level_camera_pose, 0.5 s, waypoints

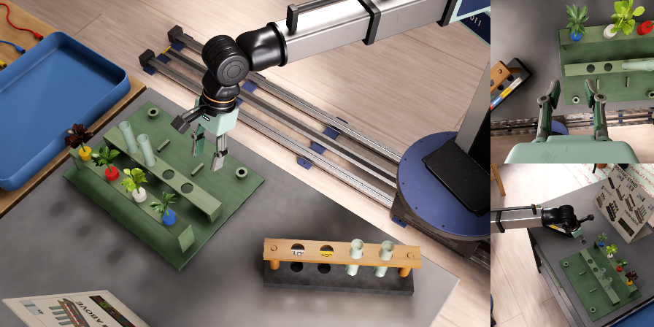R -128 960 669, -24 94 -26, -74 0 68, 44. Base. Camera 1164, -4 83 56, 100 5 0
R468740417476594474426500568044 B500500500

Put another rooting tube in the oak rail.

R430743441472594479440500580044
